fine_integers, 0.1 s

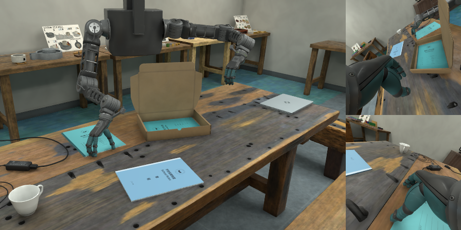R 651 -310 15, 29 11 -95, 51 -86 6, 91, tips 19 -6 124, 21 99 126, 4 100 125, -11 101 121. L 519 395 253, -1 0 -100, -53 85 0, 34, tips 15 -22 125, 21 -71 126, 4 -71 125, -13 -72 121. Base. Camera 1940 -471 711, -87 33 -38, 35 94 3
65102,-31011,1525,-29594,-8367,-4932,9092,1946,-625,12433,2121,9911,12575,429,10023,12546,-1123,10105,12116,51888,39457,25259,8573,-30127,31,3387,1529,-2237,12476,2084,-7127,12565,361,-7120,12539,-1264,-7167,12128,0,0,0

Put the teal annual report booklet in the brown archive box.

60482,-32306,819,-29849,-7734,-4760,8926,1246,-525,12433,2116,9829,12546,374,9973,12564,-1323,9905,12216,51728,39453,25184,8570,-30117,19,3348,1544,-2295,12466,2081,-7134,12563,358,-7136,12543,-1262,-7118,12125,-11,-6,-2
